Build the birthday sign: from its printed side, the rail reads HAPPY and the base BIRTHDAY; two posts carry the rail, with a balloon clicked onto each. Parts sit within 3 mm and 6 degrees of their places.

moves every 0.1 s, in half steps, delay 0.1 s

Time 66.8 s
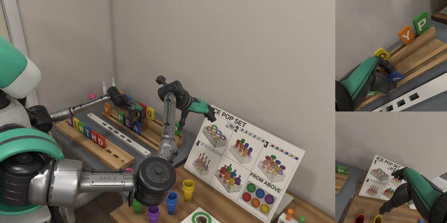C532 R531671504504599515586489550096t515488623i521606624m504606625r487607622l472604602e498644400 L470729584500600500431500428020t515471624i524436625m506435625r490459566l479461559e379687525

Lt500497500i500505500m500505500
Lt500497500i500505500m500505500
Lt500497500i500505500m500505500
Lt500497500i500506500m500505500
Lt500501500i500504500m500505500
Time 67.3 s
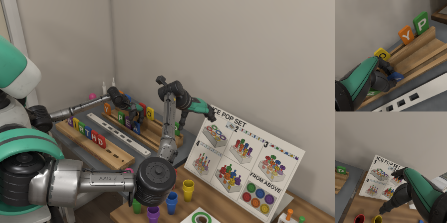C532 R531671504504599515586489550096t515488623i521606624m504606625r487607622l472604602e498644400 L470728584500600500431500428010t515468624i524443626m506442625r490459566l479461559e379687525

Lt500498499i499502499m500501499
Lt501491497i499503498m500502498r500500499l500500499
Lt501484495i498505497m500503497r500500497l501500497
Lt502483495i499507497m500505497
L498496499t501485496m499506498r500500497
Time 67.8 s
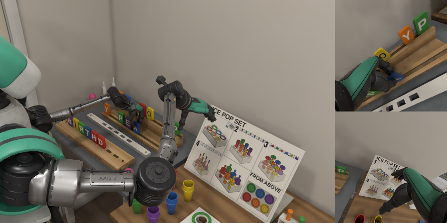C532 R531671504504599515586489550096t515488623i521606624m504606625r487607622l472604602e498644400 L470729584500600500431500428007t515466623i524443625m507443624r490460563l479461557e379687525

L500486500t501487496i499508497r500500497l500500498
L500470500m499507497l500500498
L499448497r500500497l500500498
L493434488498498499500r499500497l500499498
L476448456
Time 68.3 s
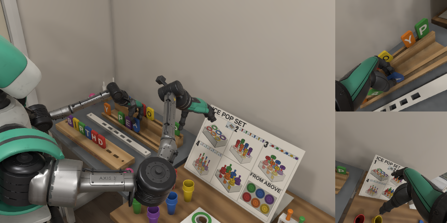C532 R531671504504599515586489550096t515488623i521606624m504606625r487607622l472604602e498644400 L470721583500600501431500428007t515466624i524444625m506443625r491460560l479460554e379686526

L458474421t502486495r500499498l500499498
L447494400499498502500
L446498399
L446500399499496502500r500499499l500499499
L445502401
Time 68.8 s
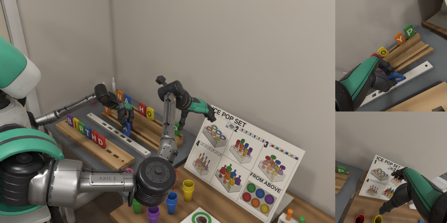C532 R531671504504599515586489550096t515488623i521606624m504606625r487607622l472604602e498644400 L458716561500600500433501426007t515466624i524444625m506443625r490459557l478459552e363693518

L444504412497498501500
L442506430r499499499l500500499
L447510450e440498476
L454514464499498502500e446494480
L471520479e465496485
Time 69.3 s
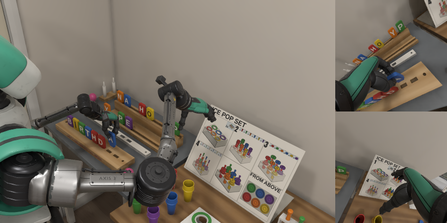C532 R531671504504599515586489550096t515488623i521606624m504606625r487607622l472604602e498644400 L445718544501600500434500425007t515466624i524444625m506443625r490457556l478458551e347694510

L487520491
L498514499
hold
L500500500
hold
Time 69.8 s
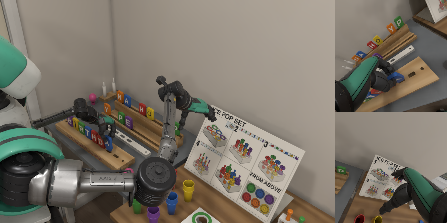C532 R531671504504599515586489550096t515488623i521606624m504606625r487607622l472604602e498644400 L443721543500600499434500425007t515466624i524444625m506443625r490457556l478458551e345694509

hold
L500500500
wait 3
L499504502501500503500
L501510503501500506500
L501510503
L501508503
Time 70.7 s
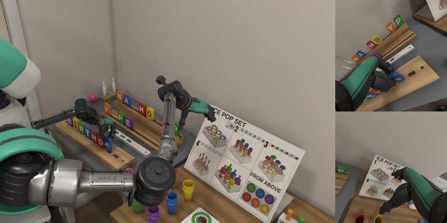C532 R531671504504599515586489550096t515488623i521606624m504606625r487607622l472604602e498644400 L443722544498600500434498425007t515466624i524444625m506443625r490457556l478458551e346694510

L502508501
L502508501
L500508500
L498508499
L498508499
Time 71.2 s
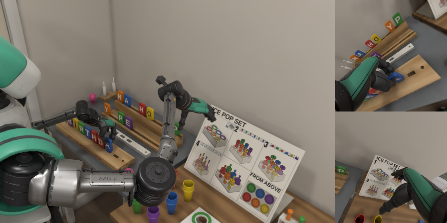C532 R531671504504599515586489550096t515488623i521606624m504606625r487607622l472604602e498644400 L443725544498600500434498425007t515466624i524444625m506443625r490457556l478458551e346694509

L500506500
hold
hold
hold
L500506500
L500512500t501490497i498506498m500505498
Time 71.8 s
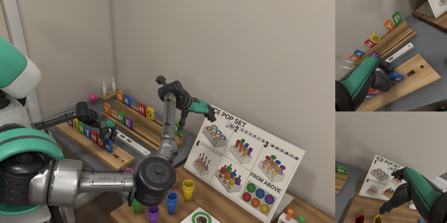C532 R531671504504599515586489550096t515488623i521606624m504606625r487607622l472604602e498644400 L443725544498600500434498425007t515466624i524444625m506443625r490457556l478458551e346694509

Lt500497499i499502499m500502499
Lt500501500i500499500m500499500
Lt500501500i501499500
Lt500501500i501498500m500498500
Lt500502500i500497500m500497500
Lt500506500i500493500m500493500r500501501l500501501
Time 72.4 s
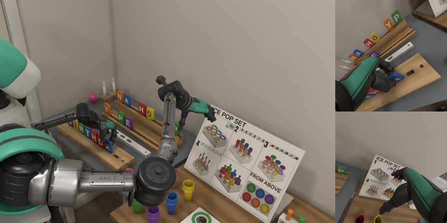C532 R531671504504599515586489550096t515488623i521606624m504606625r487607622l472604602e498644400 L443727544498600500434498425011t515468624i525442625m506441625r490457556l478458551e346694508

Li499492500m500493500r500503503
Lt500503500r500502506l501502505
Ll501501504
L500498500m500499500
L500486500r500500502l500500502
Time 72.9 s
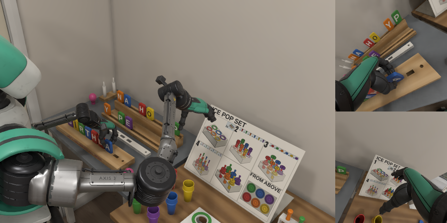C532 R531671504504599515586489550096t515488623i521606624m504606625r487607622l472604602e498644400 L443727544498600500434498425024t515473624i524433625m506434625r490460562l478460555e346694508

L500472500r500500502
L500456500l500500502
L502446501r500500502
L508426505r500500502l501500502
L523414512
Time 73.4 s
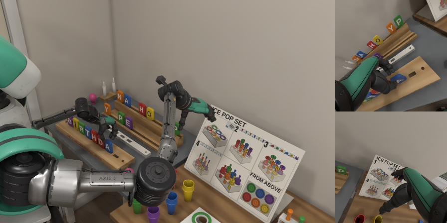C532 R531671504504599515586489550096t515488623i521606624m504606625r487607622l472604602e498644400 L443718544498600500434498425024t515473624i524433625m506433625r490460564l478460558e349694511

L553436529500502500500
L581470544l500500501
L598492555498502499500
L601498557499502497500
L600500554
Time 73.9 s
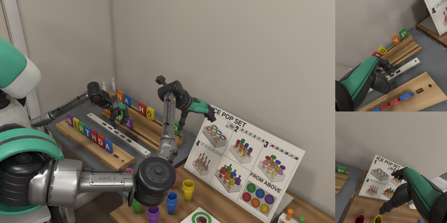C532 R531671504504599515586489550096t515488623i521606624m504606625r487607622l472604602e498644400 L460707554498600499433498426024t515473624i524433625m506433625r490460566l478461559e371691520

L599500553501502498500
L599500556
L601502557502502497500
L601502557502502497500
L599502556502502497500
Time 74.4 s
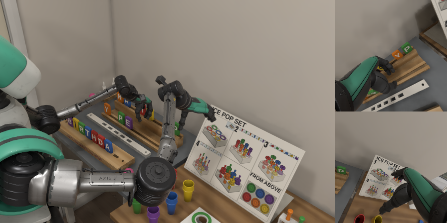C532 R531671504504599515586488550096t515488623i521606624m504606625r487607622l472604602e498644400 L485707568498600499432498427024t515473624i524433625m506433625r490460566l478461559e395682524

L597504552502502497500
L590508548
L564516534
L533522519504502498500
L510520506
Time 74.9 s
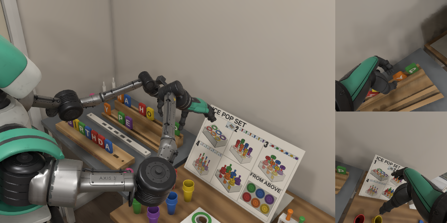C532 R531671504504599515586489550096t515488623i521606624m504606625r487607622l472604602e498644400 L505708579499600499431498427024t515473624i524433625m506433625r490460566l478461559e413668525

hold
hold
hold
L500500500
hold
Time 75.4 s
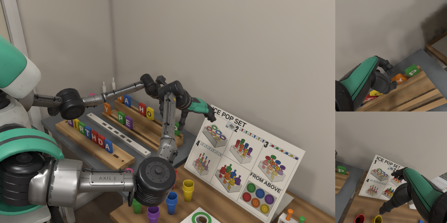C532 R531671504504599515586489550096t515488623i521606624m504606625r487607622l472604602e498644400 L507710580500600501430500428024t515473624i524433625m506433625r490460566l478461559e414667524

hold
L499516502
L501532503
L500542500
L501536498
L498524499
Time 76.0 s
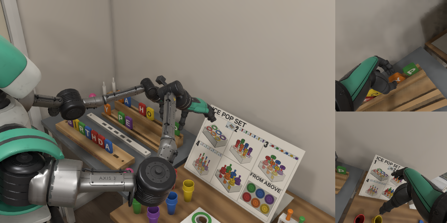C532 R531671504504599515586489550096t515488623i521606624m504606625r487607622l472604602e498644400 L507717580500600500430500428024t515473624i524433625m506433625r490460566l478461559e414667523

hold
hold
L500498500t500499500i500502500m500502500
Lt500497500i500504500m500504500
Li500504500m500504500
Lt500497500i500504500m500504500
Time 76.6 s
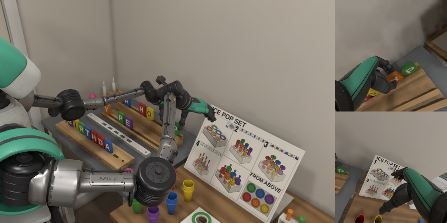C532 R531671504504599515586489550096t515488623i521606624m504606625r487607622l472604602e498644400 L507718580500600501431500428019t515471624i524436625m506437625r490460566l478461559e415667523

Lt500497500i500504500m500504500
Li500504500m500504500
Lt500497500i500505500m500504500
Li500505500m500504500
Lt500497500i500505500m500505500
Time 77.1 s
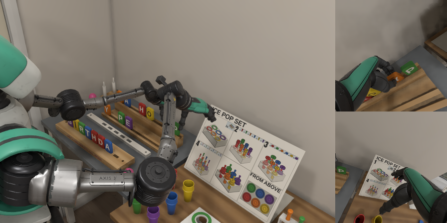C532 R531671504504599515586489550096t515488623i521606624m504606625r487607622l472604602e498644400 L507718580500600501431500428010t515468624i524442626m506442625r490460566l478461559e415667523

Lt500501500i500501500m501500500
Lt501494499i499502499m500501499l501500499
Lt501487496i499504498m500504497r500500497l501500497
L500498500t502484495i498507497m499506497
L500486500r500500497
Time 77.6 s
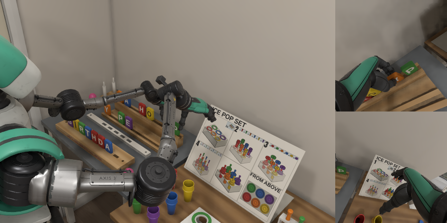C532 R531671504504599515586489550096t515488623i521606624m504606625r487607622l472604602e498644400 L507718580500600501431500428008t515466624i524443625m507443625r490460564l479461558e415667523

L498470499t501486495i498508497m499508497r500500497l501500498
L490452494498498499500l501499498
L479446482m500507497r500500497l500500498
L452460460499498502500r500499497l500500498
L427484439499498502500e419572501
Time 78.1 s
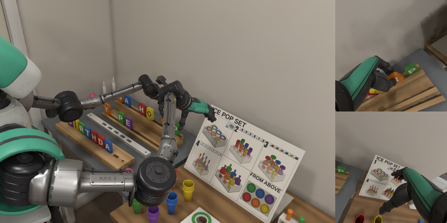C532 R531671504504599515586489550096t515488623i521606624m504606625r487607622l472604602e498644400 L504709578500600500431500428007t515466624i523443625m506444625r490460560l479460554e412670524

L411498427499498502500r500499497l500499498
L408500425499498502500
L408500425
L411500424496498502500r500499499l500499499
L411500424
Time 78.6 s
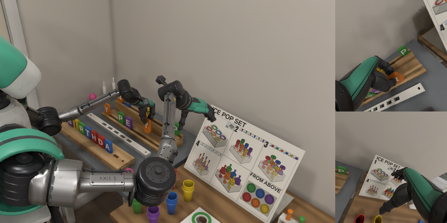C532 R531671504504599515586489550096t515488623i521606624m504606625r487607622l472604602e498644400 L480708558500600500432500426007t515466624i523443625m507444625r490459557l478459552e385689521

L411500427498498503500
L413506428t501486496r500499499
L417514433499498502500
L427526444
L441536455499498502500
